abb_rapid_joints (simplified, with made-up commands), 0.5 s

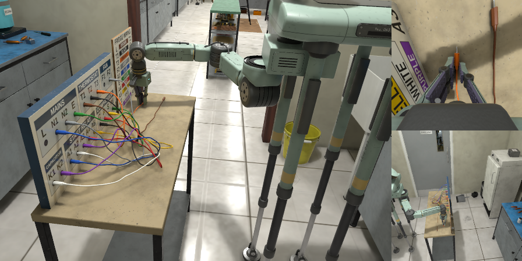R joints 72 94 -89 87 87 -94 118, 720 -306 801, -3 -13 -99, -97 23 0, 10. Torso joints 596. Base. Camera 364 1019 1410, 6 -87 -49, -99 -10 4
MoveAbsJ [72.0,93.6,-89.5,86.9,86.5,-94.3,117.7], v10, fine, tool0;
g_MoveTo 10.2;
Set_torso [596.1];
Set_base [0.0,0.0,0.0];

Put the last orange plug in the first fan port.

MoveAbsJ [76.5,100.4,-82.3,93.8,93.3,-99.2,105.8], v200, fine, tool0;
g_MoveTo 0.3;
Set_torso [595.1];
Set_base [0.2,0.0,0.0];
